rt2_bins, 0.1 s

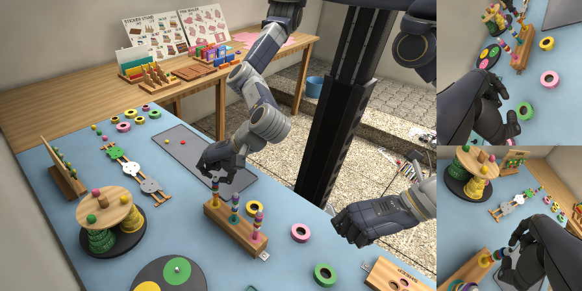R 582 -7 944, 1 -2 -100, 38 -92 2, 10, tips 18 29 107, 18 62 108, 6 45 63, -10 42 56, -22 41 51. L 471 320 942, 1 -2 -100, -66 75 -2, 11, tips 18 -29 106, 17 -65 108, 7 -44 74, -10 -40 66, -22 -39 60. Base. Camera 907 356 1444, -53 -58 -62, -74 67 0

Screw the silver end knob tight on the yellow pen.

0 128 129 128 128 128 132 227 128 129 128 128 128 128 128 128 128 128 129 131 127 127 132 128 128 128 128 128 128 226 128 128 128 128 128 128 128 128 128 128 128 128 128 128 128 128 128 128
